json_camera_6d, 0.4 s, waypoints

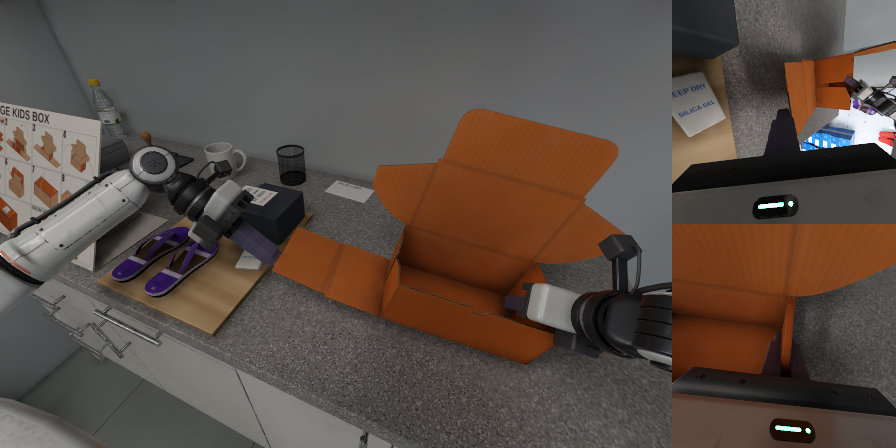R 316 142 504, 4 18 98, 95 29 -9, 9. L -89 76 515, 74 62 25, 62 -51 -60, 0. Base. Head 25 38. Camera 445, 0 -79 -61
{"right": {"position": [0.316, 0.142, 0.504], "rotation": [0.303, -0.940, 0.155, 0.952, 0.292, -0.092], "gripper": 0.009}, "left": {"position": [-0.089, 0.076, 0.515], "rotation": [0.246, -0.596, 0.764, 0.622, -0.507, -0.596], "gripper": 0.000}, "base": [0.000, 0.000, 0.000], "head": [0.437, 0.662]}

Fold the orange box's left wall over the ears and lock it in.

{"right": {"position": [0.312, 0.141, 0.505], "rotation": [0.195, -0.966, 0.172, 0.967, 0.160, -0.196], "gripper": 0.000}, "left": {"position": [-0.056, 0.060, 0.511], "rotation": [0.246, -0.592, 0.768, 0.609, -0.522, -0.597], "gripper": 0.061}, "base": [0.000, 0.000, 0.000], "head": [0.437, 0.663]}
